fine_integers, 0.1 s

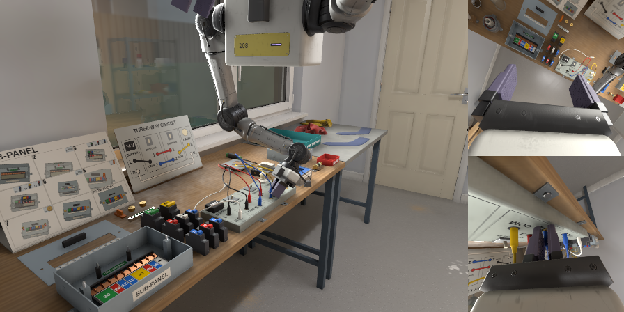R 54 54 851, 49 -32 -81, 54 84 0, 10. L 468 40 1446, 12 -43 -89, -96 -26 0, 94. Base. Camera 1057 553 1336, -79 -54 -29, -56 83 0
5408,5410,85082,7161,24298,-2297,1021,46769,3955,144599,22340,-17013,5274,9400,0,0,0

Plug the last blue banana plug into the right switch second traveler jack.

5328,5351,85084,7164,24307,-2293,2521,46756,3974,144657,22344,-17006,5270,9400,-17,2,0
